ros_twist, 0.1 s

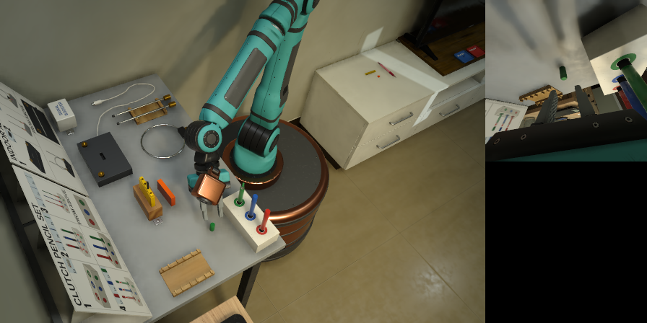R 461 351 70, 13 61 -78, -98 21 0, 34. Camera 827 902 1152, -39 -49 -78, -86 49 12

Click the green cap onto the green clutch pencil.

twist: {linear: {x: 0.014, y: 0.028, z: -0.060}, angular: {x: 0.00, y: 0.00, z: 0.00}}
gripper: {position: 0.034}
